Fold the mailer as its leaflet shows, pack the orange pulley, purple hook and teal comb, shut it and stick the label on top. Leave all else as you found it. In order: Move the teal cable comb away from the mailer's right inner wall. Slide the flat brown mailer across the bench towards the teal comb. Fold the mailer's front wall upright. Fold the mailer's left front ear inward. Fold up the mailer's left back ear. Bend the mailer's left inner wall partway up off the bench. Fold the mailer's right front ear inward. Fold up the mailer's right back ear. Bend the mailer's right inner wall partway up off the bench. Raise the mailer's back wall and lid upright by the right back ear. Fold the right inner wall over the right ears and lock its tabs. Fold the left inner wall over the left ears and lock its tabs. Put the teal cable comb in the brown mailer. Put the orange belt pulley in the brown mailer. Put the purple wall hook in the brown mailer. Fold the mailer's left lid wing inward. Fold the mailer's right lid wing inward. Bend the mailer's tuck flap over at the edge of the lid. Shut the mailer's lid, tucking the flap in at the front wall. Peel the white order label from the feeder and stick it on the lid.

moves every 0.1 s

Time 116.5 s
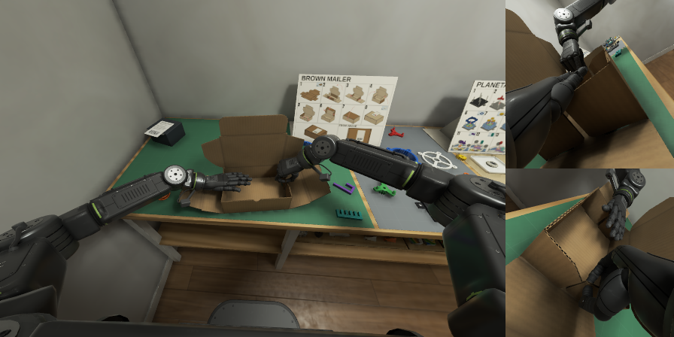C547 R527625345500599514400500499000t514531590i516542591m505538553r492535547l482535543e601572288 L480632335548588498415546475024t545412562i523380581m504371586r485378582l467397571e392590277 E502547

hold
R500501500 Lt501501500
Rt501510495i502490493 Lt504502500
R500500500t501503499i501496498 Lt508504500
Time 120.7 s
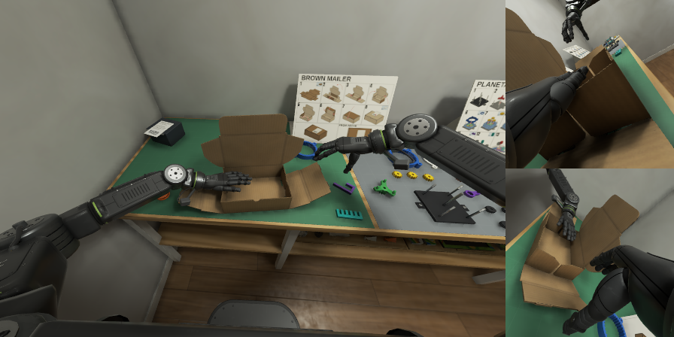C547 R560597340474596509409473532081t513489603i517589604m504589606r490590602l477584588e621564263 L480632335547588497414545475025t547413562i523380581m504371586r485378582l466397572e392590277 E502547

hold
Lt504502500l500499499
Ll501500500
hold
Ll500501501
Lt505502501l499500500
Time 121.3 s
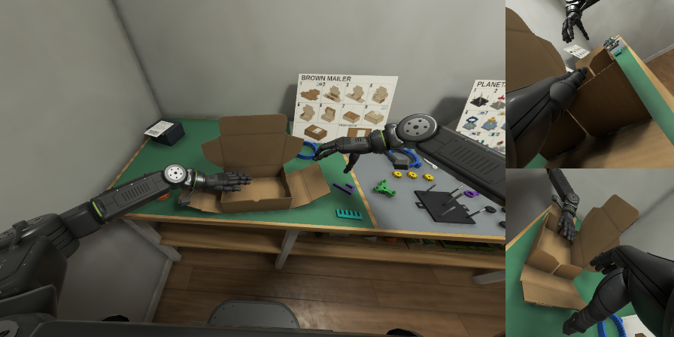C547 R560597340474596509409473532081t513490603i517589604m504590605r490591602l476588586e621564263 L480631335547588497414545475024t545412562i523380581m504371586r485378582l467397572e392590277 E502547

Ll499499499
Lt505503501
hold
hold
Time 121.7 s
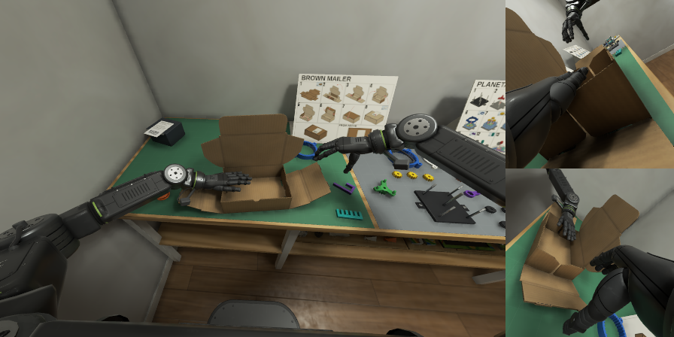C547 R560597340474596509409473532081t513490603i517589604m504590605r490591602l476588586e621564263 L480631335547588497414545475025t546413563i523380581m504371586r485378582l466396571e392590277 E502547

hold
Lt505502499
hold
Lt504501499
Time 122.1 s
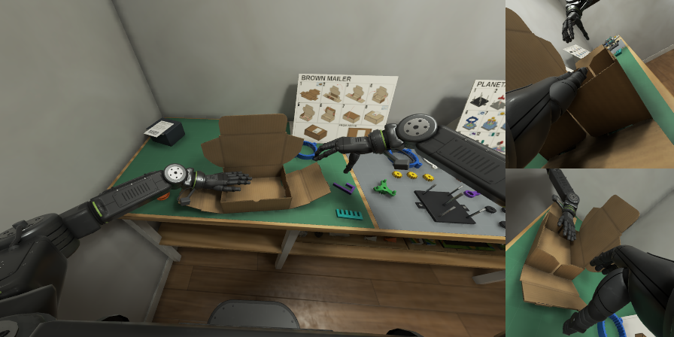C547 R560597340474596509409473532081t513490603i517589604m504590605r490591602l476588586e621564263 L480631335547588497414545474025t545413562i523380581m504371586r485378582l466396571e392590277 E502547

Lt505502500l501500500
Lt506502500
Lt505502500l500501500
Ll500501500
Lt505502500l500500499
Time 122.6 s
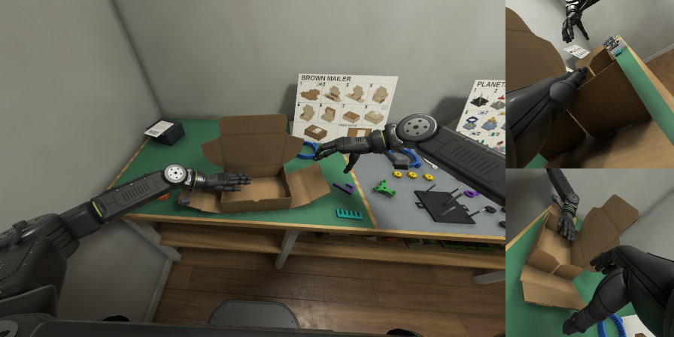C547 R560597340474596509409473532081t513490603i517589604m504590605r490591602l476588586e621564263 L480631335547588497414545475024t546412562i523380581m504371586r485378582l467398573e392590277 E502547

Rt500502501i500498501r500499500 Ll500499498
R510508499t500512502i500491501m500494500r500493500l500496502 Ll499499497
R527521500t500516502i500486501m500488500r500488500l501491504 Ll499499496
R537534500i500488500m500489500r500489500 Ll499498496
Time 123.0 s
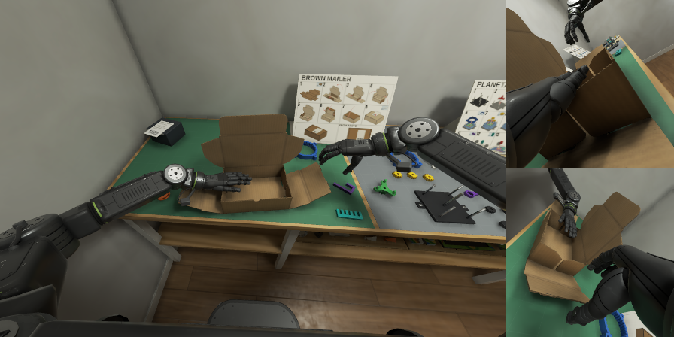C547 R565601340474596509409473532065t513502605i517577606m504581606r490581602l477581589e621564262 L480631335547588497414545475025t548413562i523380581m504371586r485378582l467398572e392590277 E502547

R538542500t500503500i500496500m500489500r500490500l500495503 Ll499498495
R528545499t500502500i500497500m500495500r500496500l500494502 Ll500499496
R515545499t500499500i501500500m500499500r500496500e498511500
R499537498501500501500t500509500i500495500m500500499l500497501 Ll500499499
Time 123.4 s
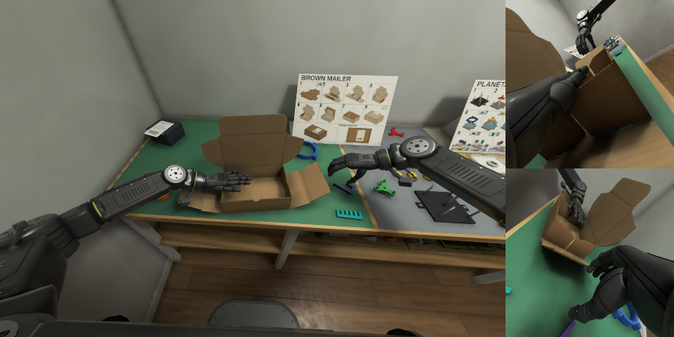C547 R573615340474596509409472532058t513504605i518574605m504575605r490574602l477575591e621568260 L480632335547588497414545475025t548413562i523380581m504371586r485378582l466396568e392590277 E502547

R484524498501500502500t500500499i500499500m500498500 Lt503502500l500499500
R472507497502500504500t500504500i500497500 Ll500500501
R464492497503500506500t501515498i500491499m500493499 L500509495t503502500
R460482496503500508500t500499500i500501500m499500500 Lt503501500l500500501
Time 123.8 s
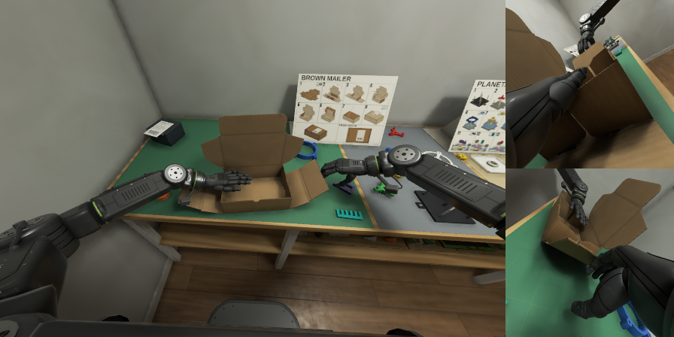C547 R565618339469595511411467531041t513515604i518567605m504569605r490573602l477575592e621570260 L480631335547588497414545474024t545412562i523380581m504371586r485378582l466396568e392590277 E502547

R458477495504499510500m500502500 Lt504502500l500500502
R456477495504498512500
R455479495504496513500m500502500e496505507 Lt504502500
R454483496504494513500 Lt506502501l500501501
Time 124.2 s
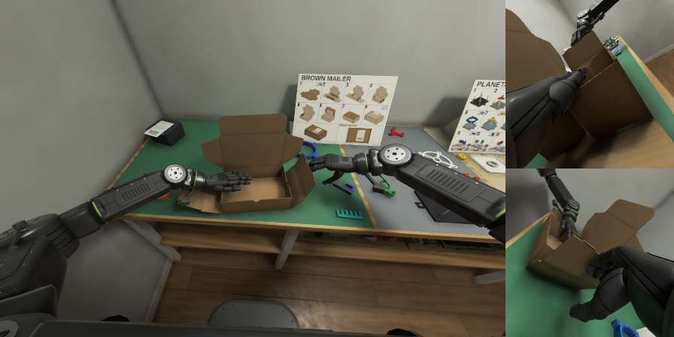C547 R551610338457589514415455527053t513507605i518572605m503572605r490573602l477574592e620572261 L480631335547588497414545475024t544412562i523380581m504371586r485378582l466396570e392590277 E502547

R452488495504492513500m500502500 Lt507503501l500501502
R451496495504491514500m500501500 Lt505502501l500501502
R452506495503491514500 Lt505502500l500502502
R456517496502492511500m500499500 Lt505502500l500501501
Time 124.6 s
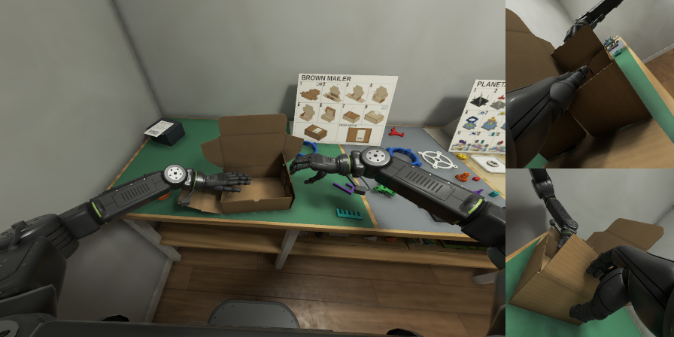C547 R535609337443582512420442517054t513506605i517572605m503574605r490573602l477574592e616577266 L480631335547588498414545475025t548413562i523380581m504371586r485378582l467397572e392590277 E502547

R460526496501492506500e479524519
R467531497499492498500i501501500 Ll500501500
R476533497496491491500i501502500 Lt503502500l500501501
R485527498495492488500i501502500
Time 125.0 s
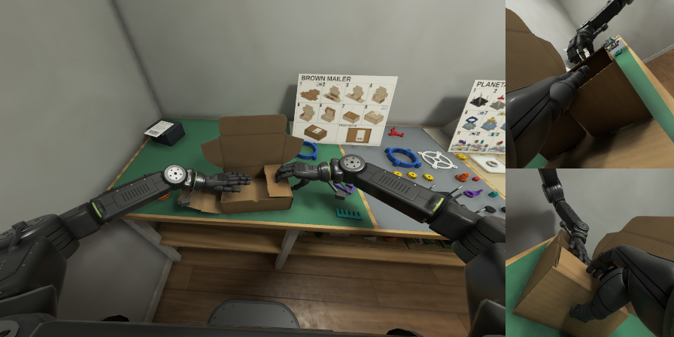C547 R526619336444582506418443511054t513506605i518573605m503573605r490573602l477574592e610583272 L480632335547588498415545475025t547413562i523380581m504371586r485378582l467398572e392590277 E502547

Lt502501500l500501501
Ll500499500
R499503499i500499500 Lt504502500
Rm501498501 Lt503501500
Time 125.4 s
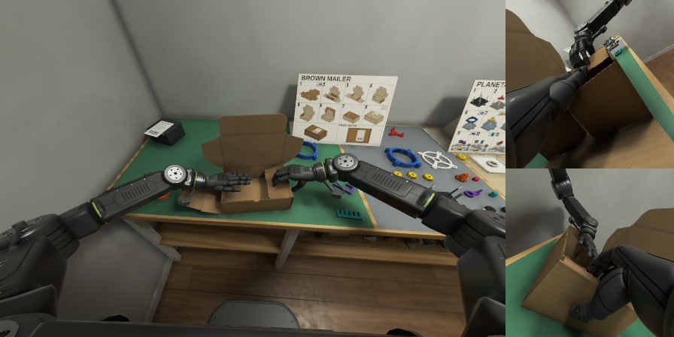C547 R525621335448585502415448509056t513506605i518573605m503574605r490573602l477574592e608583275 L480631335547588497414545475025t547413562i523380581m504371586r485378582l466397572e392590277 E502547

Lt503501500l500501501
hold
R500502500499500497500i500495500m500499500l500495500
R500504500498498492500 Lt502502501l500500499
